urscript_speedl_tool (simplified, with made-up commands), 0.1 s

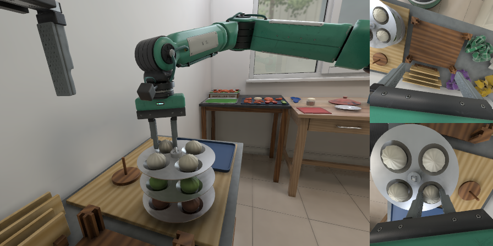R -59 181 401, 1 100 0, -100 1 -5, 36. L -156 12 144, 0 100 0, -27 0 -96, 110. Base. Camera 1164, -2 31 95, 100 5 0

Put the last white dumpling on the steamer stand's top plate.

right: speedl(in_tool([0.000, 0.000, 0.000, 0.00, 0.00, 0.00]), a=5)
right: rq_move(134)
left: speedl(in_tool([0.000, 0.000, 0.000, 0.00, 0.00, 0.00]), a=5)
left: rq_move(0)
set_base([0.000, 0.000, 0.00])
